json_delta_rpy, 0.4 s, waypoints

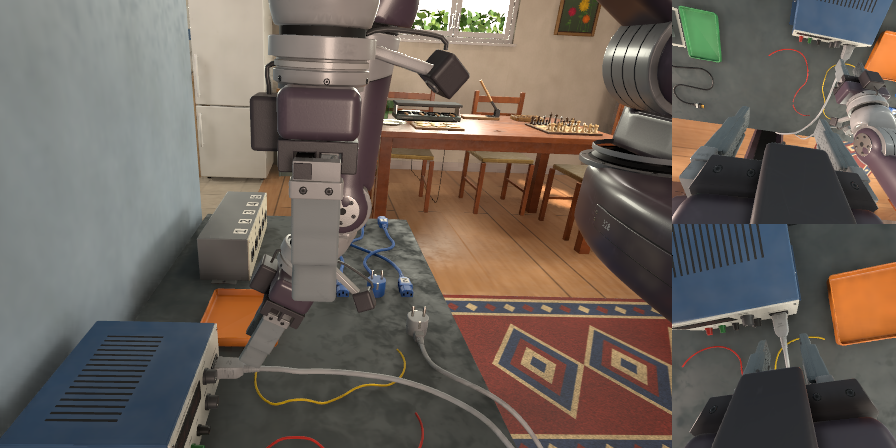R 491 -203 83, 45 1 -89, 2 -100 0, 44. L 413 -35 299, 0 0 -100, 0 -100 0, 94. Camera 407 274 444, -2 -93 -37, -100 1 4

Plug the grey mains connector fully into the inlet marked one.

{"right": {"position": {"x": 27.8, "y": 4.1, "z": -37.7}, "rotation": {"roll": 0.0, "pitch": -0.3, "yaw": -0.4}, "grip": 0.44}, "left": {"position": {"x": 0.0, "y": 0.0, "z": -0.1}}}
